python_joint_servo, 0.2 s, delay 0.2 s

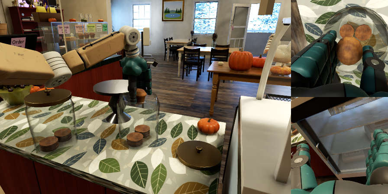R joints 12 38 60 123 -66 10, 584 -343 113, 60 78 -17, 71 -62 -34, 156, tips 0 -96 181, 43 93 184, 14 93 184, -14 93 184, -43 93 184. L joints 33 63 70 49 -97 35, 560 659 264, 21 17 -96, -67 -69 -27, 68, tips 0 76 188, 43 -18 196, 14 -18 196, -14 -18 196, -43 -18 196. Torso joints 640. Camera 253 -210 569, 34 87 -35, 93 -36 0
right.servo_j([0.201, 0.655, 1.054, 2.155, -1.147, 0.181])
right.gripper.move(0.156)
right.move_thumb(0.000, -0.096, 0.181)
right.move_index(0.043, 0.093, 0.184)
right.move_middle(0.014, 0.093, 0.184)
right.move_ring(-0.014, 0.093, 0.184)
right.move_little(-0.043, 0.093, 0.184)
left.servo_j([0.580, 1.098, 1.216, 0.861, -1.699, 0.603])
left.gripper.move(0.068)
left.move_thumb(0.000, 0.076, 0.188)
left.move_index(0.043, -0.018, 0.196)
left.move_middle(0.014, -0.018, 0.196)
left.move_ring(-0.014, -0.018, 0.196)
left.move_little(-0.043, -0.018, 0.196)
torso.move(0.640)

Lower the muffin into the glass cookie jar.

left.servo_j([0.504, 1.022, 1.184, 0.809, -1.582, 0.590])
left.gripper.move(0.053)
left.move_thumb(0.000, 0.072, 0.189)
left.move_index(0.043, -0.014, 0.196)
left.move_middle(0.014, -0.017, 0.196)
left.move_ring(-0.014, -0.017, 0.196)
left.move_little(-0.043, -0.014, 0.196)
